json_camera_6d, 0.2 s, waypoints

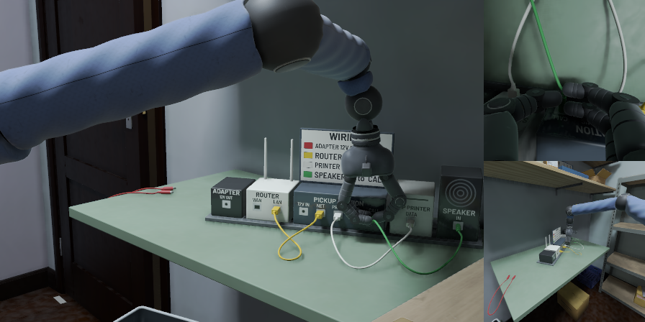R 281 133 1354, 11 96 26, -96 4 29, 1, tips 0 -15 159, 15 6 159, -15 10 160. Base. Camera 474, 0 -98 -22
{"arm": {"position": [0.281, 0.133, 1.354], "rotation": [-0.264, 0.281, -0.923, -0.958, 0.038, 0.285], "gripper": 0.001, "thumb": [0.000, -0.015, 0.159], "index": [0.015, 0.006, 0.159], "middle": [-0.015, 0.010, 0.160]}, "base": [0.000, 0.000, 0.000]}

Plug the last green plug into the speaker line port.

{"arm": {"position": [0.279, 0.134, 1.351], "rotation": [-0.259, 0.279, -0.925, -0.959, 0.037, 0.280], "gripper": 0.000, "thumb": [0.000, -0.009, 0.156], "index": [0.015, 0.004, 0.158], "middle": [-0.015, 0.007, 0.158]}, "base": [0.000, 0.000, 0.001]}
